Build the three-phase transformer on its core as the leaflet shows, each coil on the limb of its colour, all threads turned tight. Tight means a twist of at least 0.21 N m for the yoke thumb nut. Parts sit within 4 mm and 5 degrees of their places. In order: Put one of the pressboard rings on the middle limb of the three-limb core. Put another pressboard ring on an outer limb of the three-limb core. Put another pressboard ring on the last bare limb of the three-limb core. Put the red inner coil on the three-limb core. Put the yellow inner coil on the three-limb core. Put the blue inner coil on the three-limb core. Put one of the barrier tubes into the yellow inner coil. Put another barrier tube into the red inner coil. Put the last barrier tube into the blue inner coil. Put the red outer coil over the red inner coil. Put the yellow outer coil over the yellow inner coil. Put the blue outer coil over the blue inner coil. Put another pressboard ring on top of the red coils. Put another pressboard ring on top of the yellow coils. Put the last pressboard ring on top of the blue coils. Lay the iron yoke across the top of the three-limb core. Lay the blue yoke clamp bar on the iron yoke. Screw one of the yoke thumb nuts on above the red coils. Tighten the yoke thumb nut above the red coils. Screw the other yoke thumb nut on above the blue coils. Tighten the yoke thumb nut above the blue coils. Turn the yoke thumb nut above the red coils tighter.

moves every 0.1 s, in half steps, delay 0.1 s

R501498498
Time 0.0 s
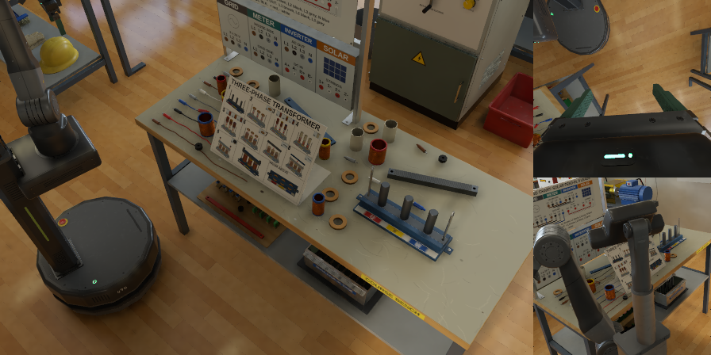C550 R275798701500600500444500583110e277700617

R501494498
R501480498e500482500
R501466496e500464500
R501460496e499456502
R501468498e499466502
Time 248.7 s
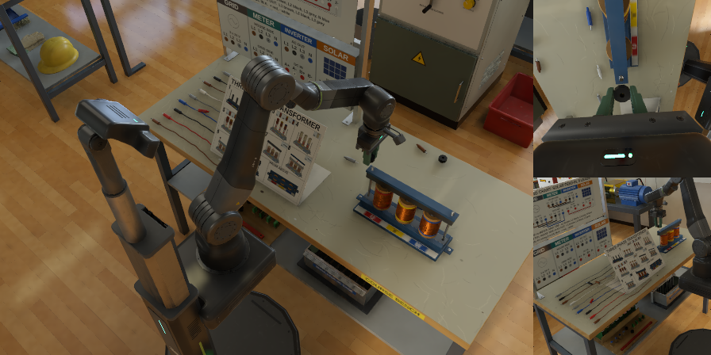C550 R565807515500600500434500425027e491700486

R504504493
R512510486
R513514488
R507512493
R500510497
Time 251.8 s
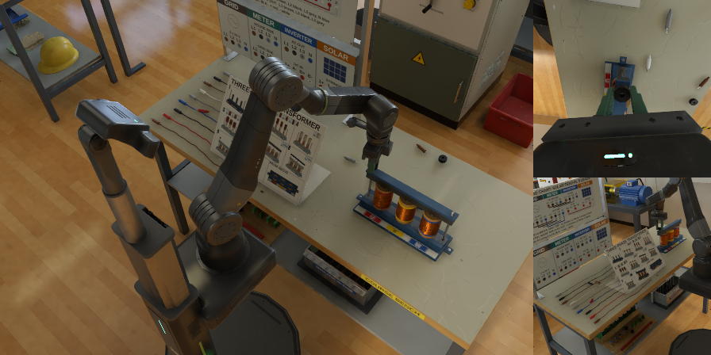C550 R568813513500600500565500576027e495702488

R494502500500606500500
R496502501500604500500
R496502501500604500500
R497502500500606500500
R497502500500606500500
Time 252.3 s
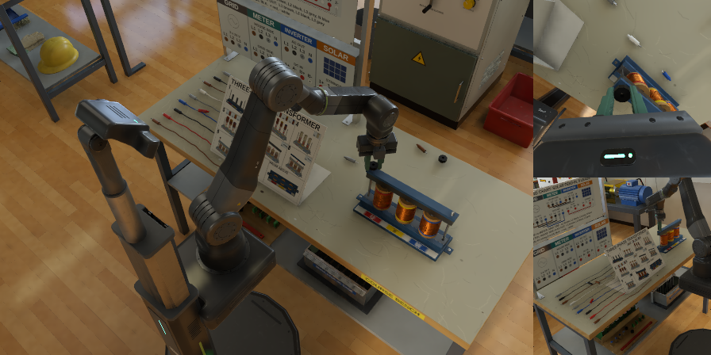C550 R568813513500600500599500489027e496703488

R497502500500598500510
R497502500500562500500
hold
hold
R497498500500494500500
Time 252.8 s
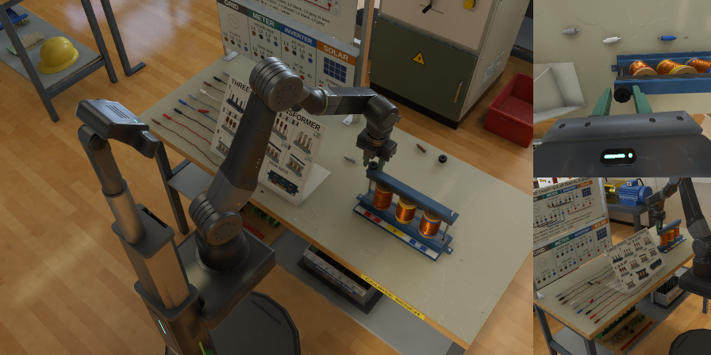C550 R568814513500600500578500437037e496703488

R496498498500456500500
R496498498501414499500
R497498500501396499500
R499498499500394500500
R499498499500392500500
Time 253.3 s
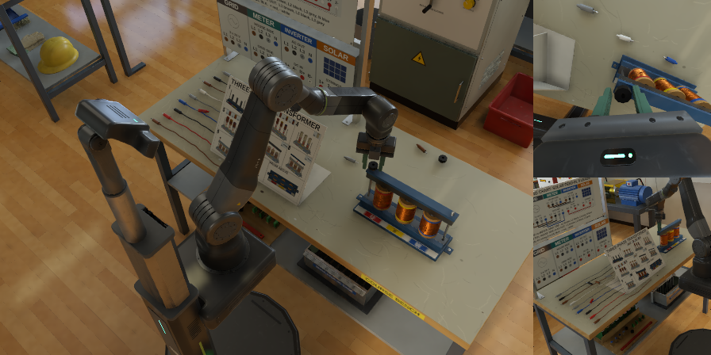C550 R568814513500600500600500494037e495703488

R499498499500392500500
R497498500500392500500
R497500500500392500500
R497500500500392500500
R497498497500392500500
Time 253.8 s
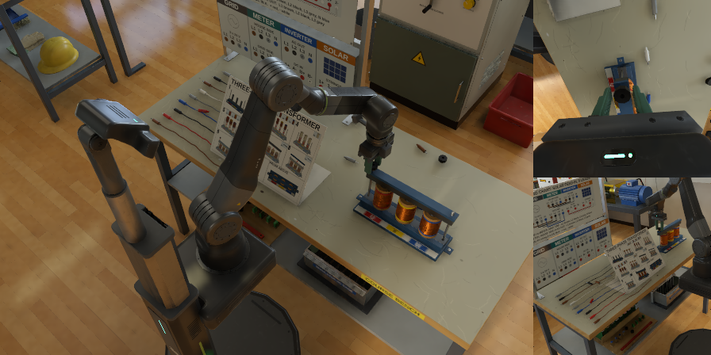C550 R568814513500600500558500582037e496703488

R497498497500392500500
R497498500500392500500
R497498500500392500500
R497498500500394500500
R499498499500394500500
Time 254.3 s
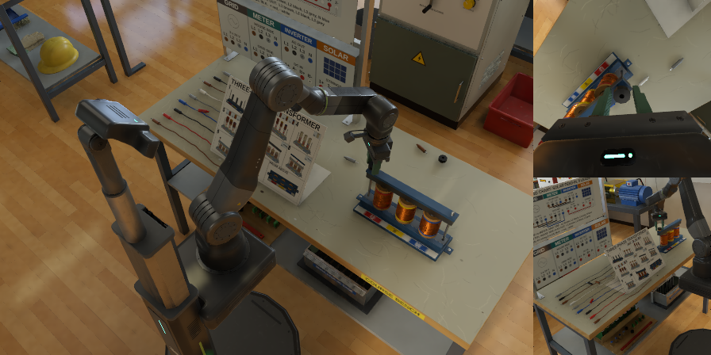C550 R568814513500600500461500592037e496703488

R499498499500392500500
R497500500500392500500
R497500500500392500500
R497498500501392499500
R497498497501392499500
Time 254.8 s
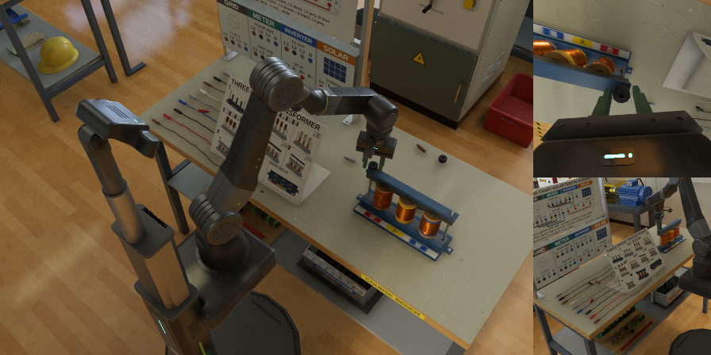C550 R568814513499600500401499516037e496703488

R497498497500392500500
R499498499500392500500
R497498500500392500500
R497498500500394500500
R497498500501394499500
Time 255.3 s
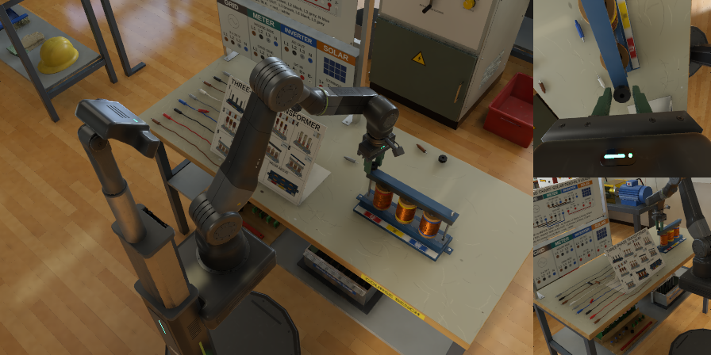C550 R568814513499600500434499425037e496703488

R499498499501392499500
R497498497500392500500
R497498500500400500500
R497500500500436500500
hold
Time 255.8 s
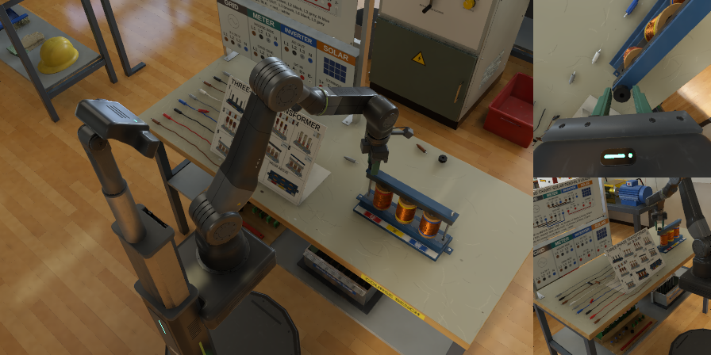C550 R568814513499600500522500402037e496703488

hold
R499498499501500499462
hold
R497498500
hold
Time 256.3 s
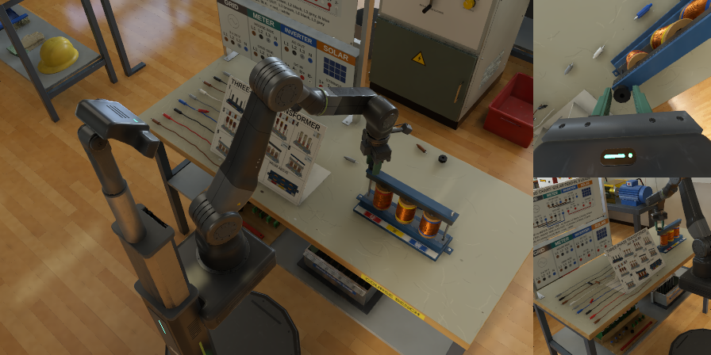C550 R568814513500600500526500403028e495703488

hold
hold
R497498500500546500500
R497498500500590500500
R497498500500606500500
R497498500500608500500
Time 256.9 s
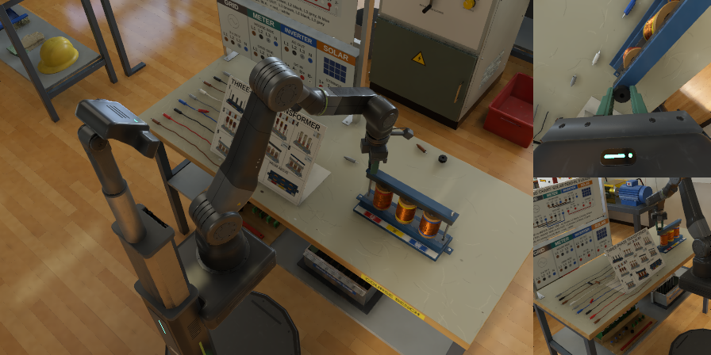C550 R568814513500600500474500403027e495703488

R497498500500608500500
R497498500500608500500
R497498500500608500500
R496498498500608500500
R496498498500608500500
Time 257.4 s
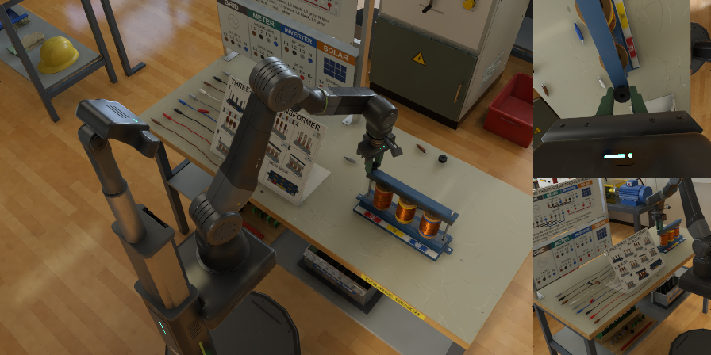C550 R568814513500600500408500462027e495703488

R496498498500608500500
R496498498501608501500
R496498498501608501500
R496498498500608500500
R496498498500608500500
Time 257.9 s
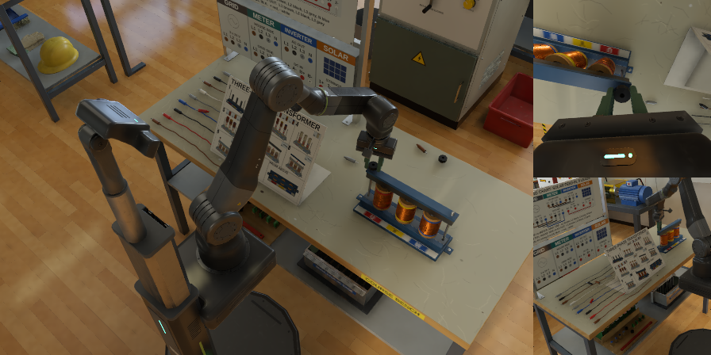C550 R568814513500600500418500558027e495703488

R496498498501608501500
R496498498501608501500
R494496500500608500500
R494496500500608500500
R494496500501608501500
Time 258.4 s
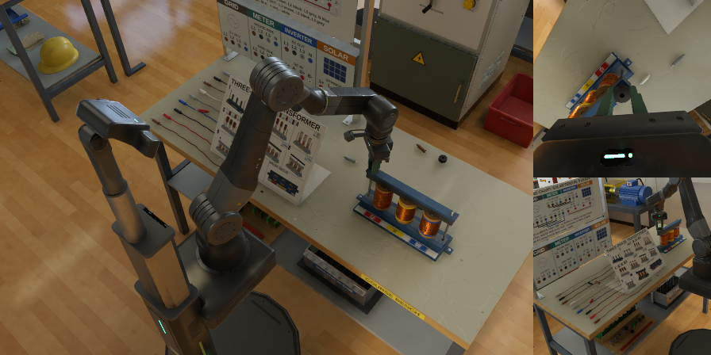C550 R568814513500600500506500600027e496703488

R494496500500608500500
R494496500500608500500
R494496500500608500500
R494496500500608500500
R496496501500608500500
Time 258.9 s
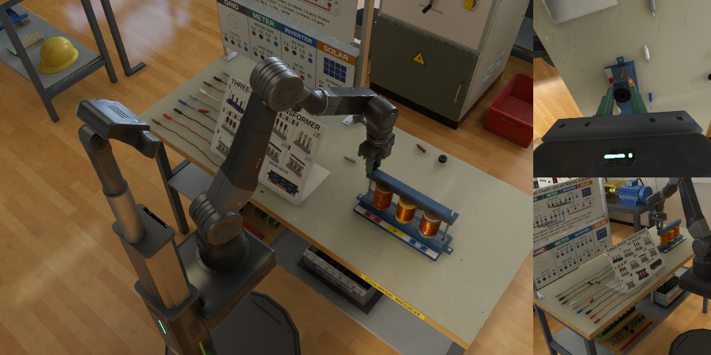C550 R568814513500600500588500548027e496703488

R496496501500608500500
R496496501500608500500
R496496501500608500500
R496496501500600500510
R497496500500562500500
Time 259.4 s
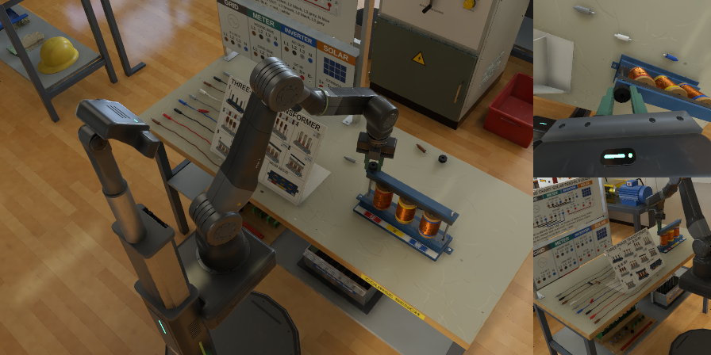C550 R568814513499600500588500452027e496703488

R497496500500524500500
hold
R497498500500492500500
R497498500500454500500
R497498500500414500500
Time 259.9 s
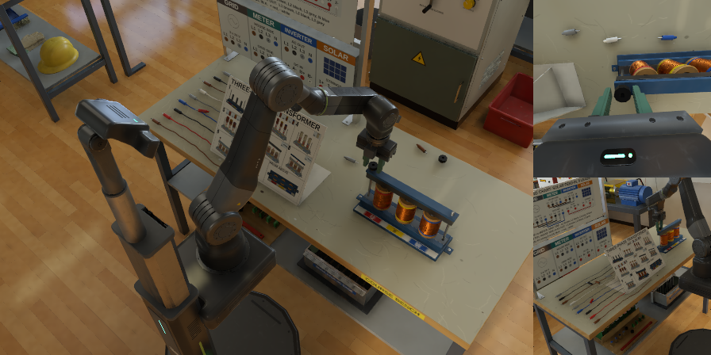C550 R568814513499600500581501441037e496703488

R499498499501396499500
R499500499501392499500
R496500498500392500500
R497498500500392500500
R497498500500392500500
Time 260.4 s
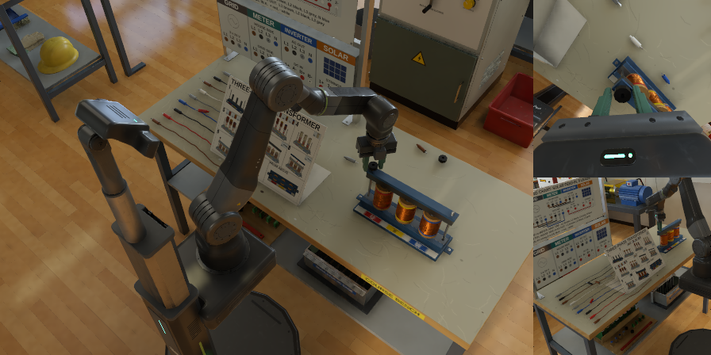C550 R568814513500600500594500534037e496703488

R499498499500392500500
R499498499500392500500
R499498499500394500500
R496498498500394500500
R496498498500392500500
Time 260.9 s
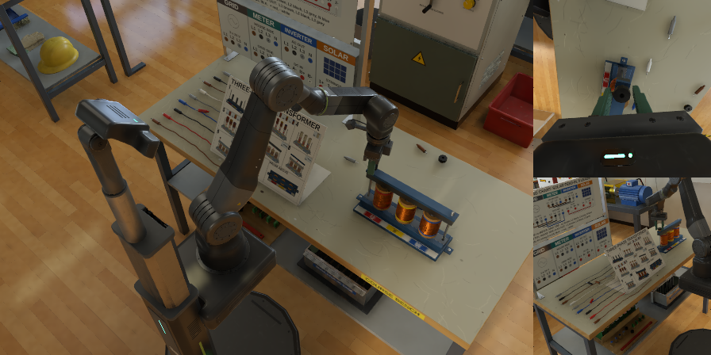C550 R568814513500600500522500598037e496703488

R497498500500392500500
R499498499500392500500
R499498499500392500500
R497498500500392500500
R497498500500392500500
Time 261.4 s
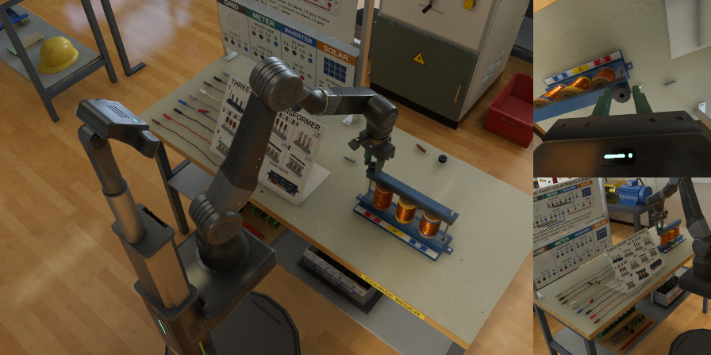C550 R568814513500600500429500570037e496703488

R497500500501392499500
R499500499501392499500
R497498497500394500500
R497498500500394500500
R497498500500392500500
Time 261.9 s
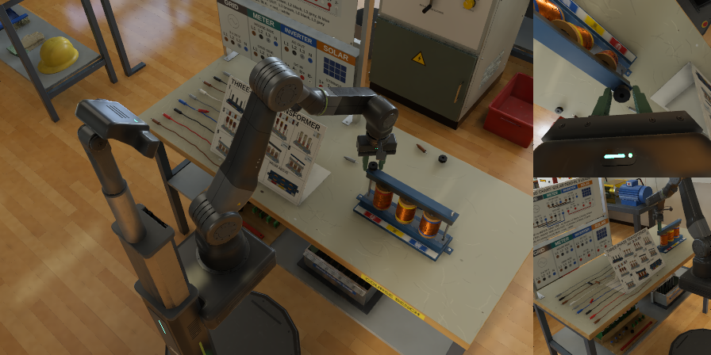C550 R568814513500600500403500477037e496703488

R497498500500392500500
R499498499500392500500
R499498499501392499500
R497498497501392499500
R496498498500392500500
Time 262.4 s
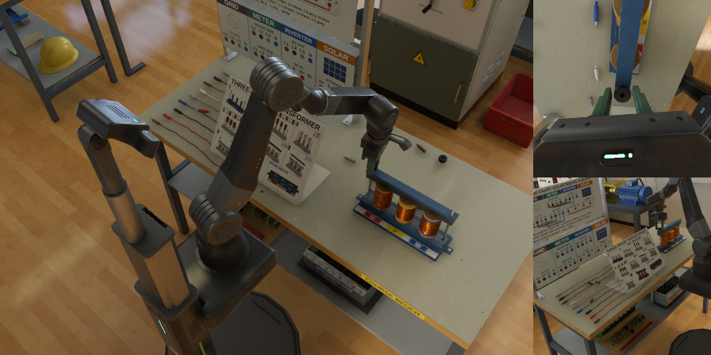C550 R568814513500600500468500405037e496703488

R497498500500400500500
R497498500500438500500
R499498499500478500500
hold
R497500500501500499462
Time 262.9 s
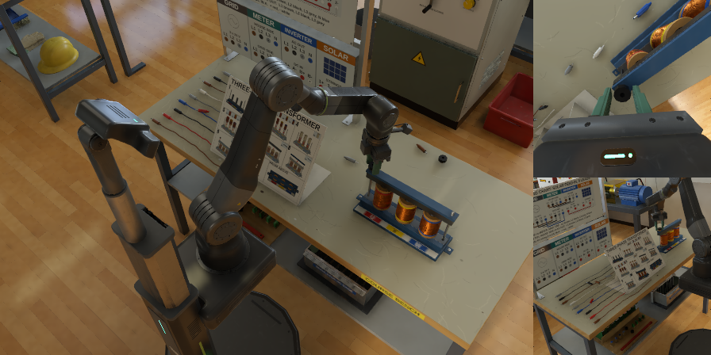C550 R568814513499600500525500403037e496703488

hold
hold
R499498499
hold
hold
